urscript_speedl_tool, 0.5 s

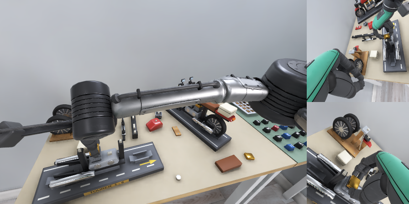R -136 304 236, -2 100 2, -43 -3 90, 22, tips 15 25 125, 23 63 125, 7 62 125, -10 43 56, -22 42 51. L -375 130 165, 0 100 0, -65 0 -76, 0, tips 15 -39 123, 18 -50 125, 6 -44 68, -10 -41 61, -22 -41 55. Base. Camera 423, 4 54 84, 100 -7 0

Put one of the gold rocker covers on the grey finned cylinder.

speedl(in_tool([0.000, 0.000, 0.007, 0.00, 0.00, 0.00]), a=5) # right
rq_move(236) # right
set_thumb([0.000, 0.000, 0.000]) # right
set_index([0.000, 0.000, 0.000]) # right
set_middle([0.000, 0.000, 0.000]) # right
set_ring([0.000, 0.000, 0.000]) # right
set_little([0.000, 0.000, 0.000]) # right
speedl(in_tool([0.000, 0.000, 0.000, 0.00, 0.00, 0.00]), a=5) # left
rq_move(255) # left
set_thumb([0.000, 0.000, 0.000]) # left
set_index([0.000, 0.000, 0.000]) # left
set_middle([0.000, 0.000, 0.000]) # left
set_ring([0.000, 0.000, 0.000]) # left
set_little([0.000, 0.000, 0.000]) # left
set_base([0.000, 0.000, 0.000])
